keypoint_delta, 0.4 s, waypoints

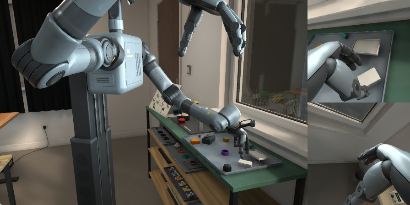R 116 -9 473, 0 100 0, 91 0 -42, 96, tips 17 -13 122, 29 106 123, 6 107 125, -18 107 121. L 403 447 926, 9 98 -19, -55 -11 -83, 48, tips 17 -14 123, 26 -79 125, 6 -79 125, -13 -40 66. Base. Camera 515, 0 21 98, 100 2 0

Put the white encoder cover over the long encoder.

R500500500t500500500 L509541497497500497502501504t500500500i500500499m500500500r500501500 B500500500
